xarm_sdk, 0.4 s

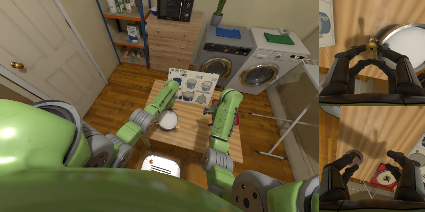R 478 -240 960, 0 0 -100, 91 41 0, 70, tips 18 -43 146, 18 43 147, -18 43 147, -18 -43 146. L 553 58 872, 0 -1 -100, -96 -29 0, 20, tips 19 18 146, 18 -19 146, -18 -6 142, -18 6 142. Base. Camera 99 17 1638, 49 13 -86, 26 -97 0
right.set_servo_cartesian([478.5, -239.9, 960.3, 180.0, 0.0, 114.3])
right.set_gripper_position(471)
right.move_thumb(18.2, -42.8, 146.3)
right.move_index(18.4, 43.1, 146.6)
right.move_middle(-18.4, 42.7, 146.7)
right.move_ring(-18.4, -42.8, 146.3)
left.set_servo_cartesian([553.1, 58.2, 872.4, 179.7, -0.4, -73.4])
left.set_gripper_position(137)
left.move_thumb(18.8, 17.6, 146.4)
left.move_index(18.4, -18.8, 146.5)
left.move_middle(-18.4, -6.1, 142.0)
left.move_ring(-18.4, 6.2, 141.8)
base.move(0.0, 0.0, 0.0)

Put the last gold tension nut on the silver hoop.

right.set_servo_cartesian([478.4, -240.1, 960.2, 180.0, -0.1, 114.3])
right.set_gripper_position(472)
right.move_thumb(18.2, -43.5, 146.3)
right.move_index(18.4, 43.6, 146.5)
right.move_middle(-18.4, 43.0, 146.7)
right.move_ring(-18.4, -42.2, 146.5)
left.set_servo_cartesian([567.9, 55.3, 871.5, 179.7, -0.5, -126.6])
left.set_gripper_position(40)
left.move_thumb(18.7, 3.3, 140.7)
left.move_index(18.4, 1.5, 138.5)
left.move_middle(-18.4, -0.6, 139.5)
left.move_ring(-18.4, 1.7, 139.9)
base.move(-0.1, 0.1, 0.0)
